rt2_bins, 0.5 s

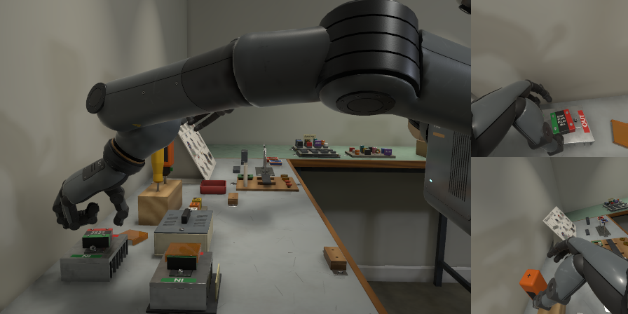R 665 -299 1091, 82 4 -58, 5 -100 0, 80, tips 16 -1 124, 28 95 125, 6 95 125, -17 95 121. L 736 106 938, 10 -38 -92, -92 -39 7, 44, tips 17 -5 121, 27 -88 122, 6 -43 75, -13 -40 67. Base. Camera 418 770 1160, 11 -98 -15, -99 -11 1

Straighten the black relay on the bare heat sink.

0 128 128 128 128 128 128 43 128 128 128 128 128 128 128 128 128 128 128 128 128 128 128 126 127 128 137 128 128 128 128 128 128 128 128 128 128 128 128 128 128 128
